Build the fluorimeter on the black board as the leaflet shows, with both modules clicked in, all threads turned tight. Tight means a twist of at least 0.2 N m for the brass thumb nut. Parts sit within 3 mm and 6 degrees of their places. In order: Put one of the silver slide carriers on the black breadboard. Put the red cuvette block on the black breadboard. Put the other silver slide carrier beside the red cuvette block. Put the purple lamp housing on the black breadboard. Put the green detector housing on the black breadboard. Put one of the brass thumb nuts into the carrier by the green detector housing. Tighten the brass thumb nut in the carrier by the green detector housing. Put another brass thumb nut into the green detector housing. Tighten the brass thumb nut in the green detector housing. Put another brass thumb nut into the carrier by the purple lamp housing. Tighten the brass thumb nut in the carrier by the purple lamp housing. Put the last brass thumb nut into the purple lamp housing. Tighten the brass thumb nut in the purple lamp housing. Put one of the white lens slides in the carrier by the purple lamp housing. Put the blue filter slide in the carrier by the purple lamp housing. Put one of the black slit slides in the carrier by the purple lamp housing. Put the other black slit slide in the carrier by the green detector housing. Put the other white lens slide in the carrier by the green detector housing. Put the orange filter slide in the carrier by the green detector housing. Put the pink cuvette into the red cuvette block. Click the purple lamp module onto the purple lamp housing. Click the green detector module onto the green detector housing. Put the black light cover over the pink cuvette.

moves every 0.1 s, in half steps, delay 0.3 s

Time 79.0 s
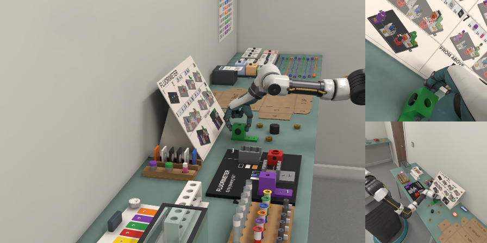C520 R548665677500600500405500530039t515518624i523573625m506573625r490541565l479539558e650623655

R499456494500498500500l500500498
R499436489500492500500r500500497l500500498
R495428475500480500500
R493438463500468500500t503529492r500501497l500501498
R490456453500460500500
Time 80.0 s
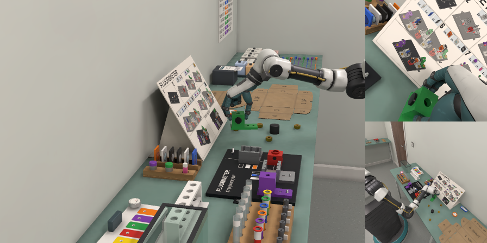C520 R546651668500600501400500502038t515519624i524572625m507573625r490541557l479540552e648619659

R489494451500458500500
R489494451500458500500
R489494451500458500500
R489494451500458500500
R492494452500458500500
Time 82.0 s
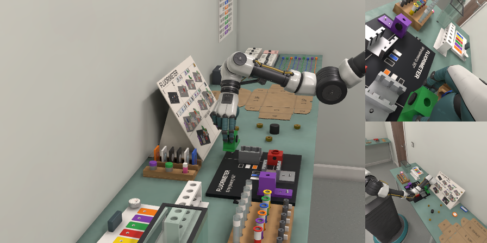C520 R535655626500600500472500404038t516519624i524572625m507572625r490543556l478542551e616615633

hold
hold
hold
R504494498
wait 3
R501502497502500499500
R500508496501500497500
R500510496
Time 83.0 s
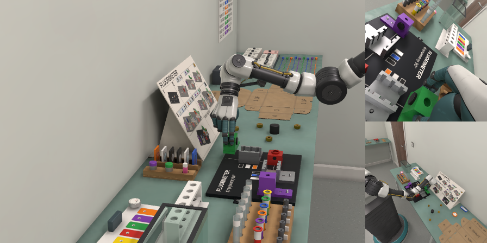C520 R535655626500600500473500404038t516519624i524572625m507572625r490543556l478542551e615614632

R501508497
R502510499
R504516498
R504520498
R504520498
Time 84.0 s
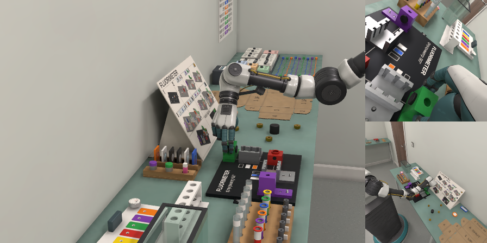C520 R535662625501600500473500404038t516519624i524572625m507572625r490543556l478542551e614614630

R502496499t500501500i500500501m500499500
R502494499t500498500i500502500m500502500
R502488499t500496500i500504500m500504500
R504472498t500495500i500507500m500507500r500499502l500499501
R503452501t499496500i500506500r500499504l501498505
R505440513500506500500t499498500l500499503
R508440532500514500500t499500500r500499506l501498503
R514458559500526500500i499500500l501498503
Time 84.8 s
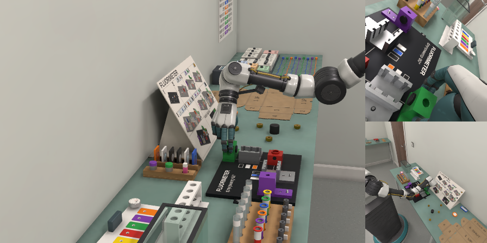C520 R535661626501600500473500404048t516514624i524577626m507577625r490542557l478542551e614614630

R518478583500536500500t500501500r500499505
R520492599500542500500r500500502
R520496603500542500500r500500502l500500502
R519496601500542500500
R519496601501542502500
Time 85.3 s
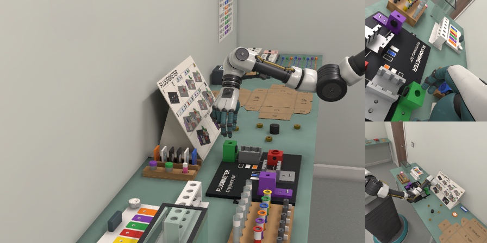C520 R537651635501600500459500409053t515513624i524580626m507580625r490540564l479538557e619614639

R521496600501542502500l500501501
R521494600501542502500
R520494599500542500500
R519496601500544500500l501500500
R518496600501544502500
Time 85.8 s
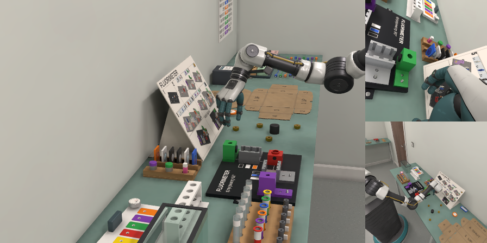C520 R541651660501600500431500428052t515513624i523580626m507580625r490540566l478538559e630612656

R519496601501542502500
R521502600503542501500
R521512596502540499500
R515536569502530499500
R509550541500518500500
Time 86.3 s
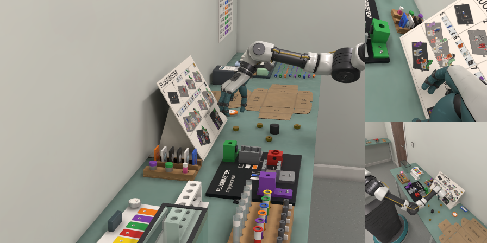C520 R545650683500600499411500455052t515513624i523580626m507580625r490540566l479539560e639606667

R503542514501508502500
hold
hold
hold
hold
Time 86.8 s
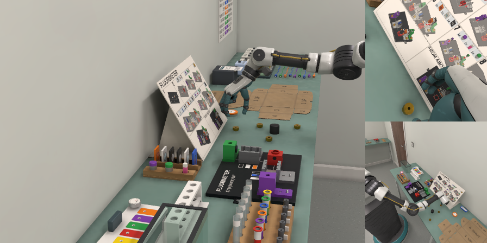C520 R547659699500600499403500476052t515513624i523580626m507580625r490540566l479539560e640605668

hold
R503518496t500505500i500494500m500495500
R503540494i500490500
R505558493t500505500i500495500m500495500
R503556494t500504500i500496500m500495500
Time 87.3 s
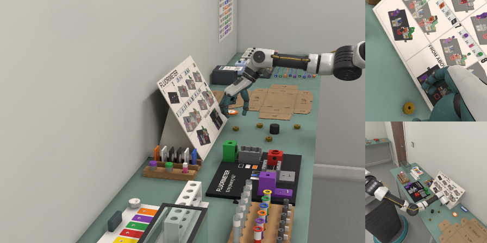C520 R547659699500600500403500476052t515513624i523580626m507580625r490540566l479539560e640606668

R503548496t500504500m500495500
R503536496t500504500
R503518496i500497500
R503506496t500508498i500495499m499496499r500500498l500500498
Rt499502500i501500500m499500500r500499500l501500500
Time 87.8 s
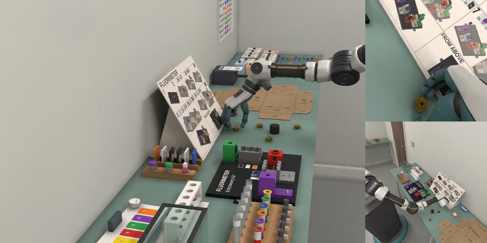C520 R548672698500600500403500476036t515521625i523571626m507571625r490540566l479539560e637609664

Rm500501500r500500501l500500501
Rr500500501l500500501
R504500498t500503500i500495500m500496500
R504498498
Rt500504500i500494500
Rt500504500i500495500m500496500
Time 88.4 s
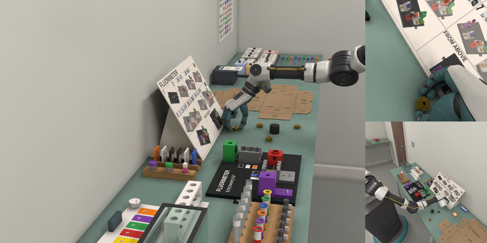C520 R547673698500600500403500476030t515525624i524569625m506570625r490540566l479539560e636609663

Ri500495500m500496500
Rt499500500i500494500m500496501
Ri499499500m500496501
Ri499500499m500495500
R504496498m500494499
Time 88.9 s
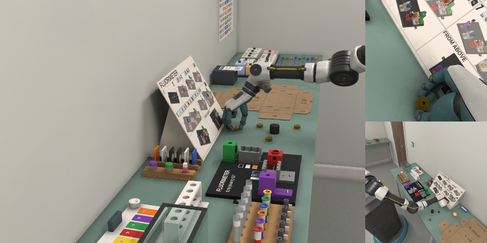C520 R547673698500600500403500476021t515528624i524563626m506564625r490540566l479539560e636609663

R504490498t501506499i500495499m500498499r500500499
R503474494t501513497i499492498m500496497r500500497l500500498
R501450490500504500500t501515496i499492498m500495497l501500497
R499442469502512499500r500500497
R491452439500524500500r500500497l501501497
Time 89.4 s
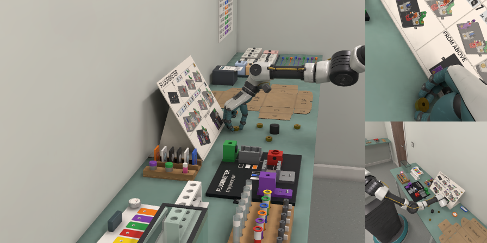C520 R547673698500600500403500476019t515526625i524561625m506559626r490540566l479539560e636609663

R487472409500532500500i499492498m500494498r500500497
R483488398498538501500t501514496r500500497l500500498
R485498406500536500500t501516496i498491497m500493497r500500497l500500498
R485502419500532500500t501517495i498490496m499492496l500501498
R491500441500524500500r500501497l500501498
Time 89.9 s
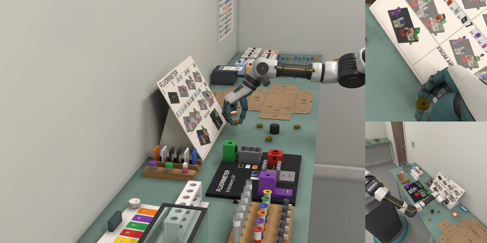C520 R546664689500600500401500488017t515528624i524560626m506560625r490540561l479540555e644613664

Rt502518495l500501498
R500496491
hold
Rm500493497r500501499l500501499
B500501500
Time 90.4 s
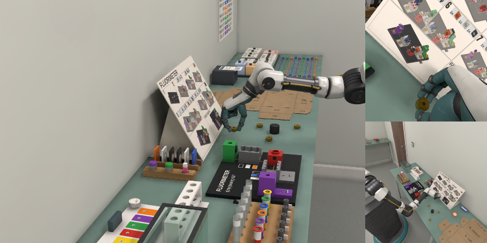C520 R543664672500600500401500511016t515528624i525559625m506560625r490541557l478541552e645622654

B501508496
Rr499502499 B502520490
B504535483
B505548477
B507558472
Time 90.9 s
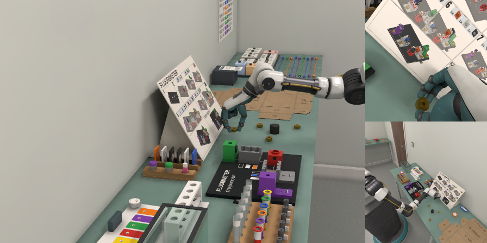C520 R543664673500600500401500511016t515528624i525559625m506560625r490542556l478542551e645622653

B508563470
B508564469
R499500503 B507559471
B506552475
B505542480
